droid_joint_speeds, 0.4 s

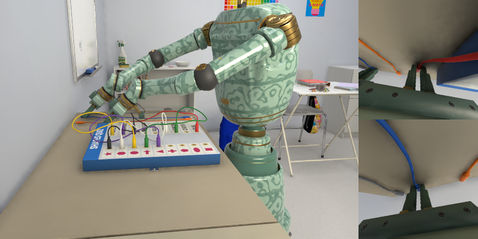R joints 73 32 -84 67 43 -67 -81, 708 -304 16, 64 -29 -71, 41 91 0, 10. L joints 70 -6 -81 51 41 -52 -118, 660 -104 16, 64 -30 -71, 43 90 0, 11. Torso joints 262. Base. Camera 859 1096 359, -39 -88 -26, -91 40 1

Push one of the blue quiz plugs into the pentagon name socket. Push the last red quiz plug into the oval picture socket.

[0.26, 0.01, 0.22, 0.16, 0.65, -0.72, 0.06, 1.00, 0.11, 0.27, 0.19, 0.72, 0.25, -0.80, 0.40, 1.00, 0.001, 0.000, 0.000, 0.000]
